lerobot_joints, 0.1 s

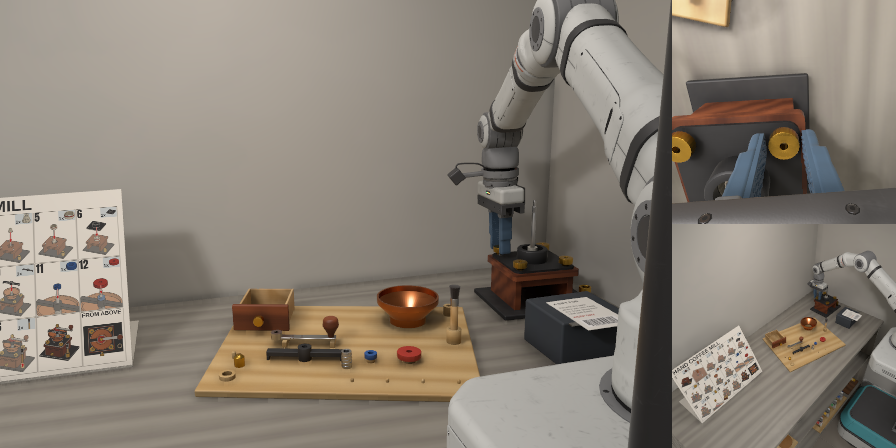R joints 12 57 66 -2 57 -98, 725 -154 108, -2 -3 -100, 100 -5 -2, 30. Torso joints 512. Base. Camera -391 449 488, 94 -23 -26, -25 -97 -3
{"j1.pos": 12.4, "j2.pos": 57.5, "j3.pos": 66.2, "j4.pos": -2.4, "j5.pos": 57.3, "j6.pos": -98.2, "grip.pos": 27, "t1.pos": 512.4, "forward.pos": 0.0, "left.pos": 0.0, "turn_left.pos": 0.0}

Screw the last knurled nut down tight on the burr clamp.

{"j1.pos": 12.3, "j2.pos": 57.6, "j3.pos": 66.0, "j4.pos": -2.6, "j5.pos": 57.6, "j6.pos": -124.0, "grip.pos": 27, "t1.pos": 512.3, "forward.pos": -0.1, "left.pos": 0.0, "turn_left.pos": 0.0}
